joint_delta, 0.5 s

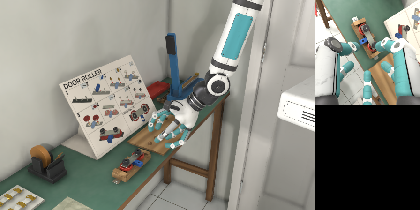R joints -42 36 129 0 -26 105, 460 367 136, 47 44 -76, 51 -84 -16, 60, tips 0 -38 146, 36 -12 147, 22 31 147, -23 31 147, -36 -12 147. Torso joints 770. Camera -153 959 665, 65 -61 -44, -68 -73 1

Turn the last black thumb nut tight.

done
